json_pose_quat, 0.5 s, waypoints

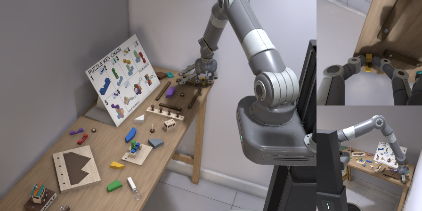R 233 -657 25, -1 -31 -95, 100 -2 0, 12, tips 0 -20 176, 30 124 157, 0 15 179, -30 125 157. Base. Camera 408 1078 1164, 3 -80 -60, -100 -4 0
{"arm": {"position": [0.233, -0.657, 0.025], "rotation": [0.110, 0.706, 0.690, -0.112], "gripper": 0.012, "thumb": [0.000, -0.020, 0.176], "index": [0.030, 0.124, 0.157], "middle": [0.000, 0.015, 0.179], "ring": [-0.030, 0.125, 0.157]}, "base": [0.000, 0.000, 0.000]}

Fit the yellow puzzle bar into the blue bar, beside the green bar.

{"arm": {"position": [0.233, -0.657, 0.037], "rotation": [0.111, 0.707, 0.689, -0.112], "gripper": 0.000, "thumb": [0.000, -0.014, 0.173], "index": [0.030, 0.115, 0.165], "middle": [0.000, 0.006, 0.174], "ring": [-0.030, 0.114, 0.165]}, "base": [0.000, 0.000, -0.001]}
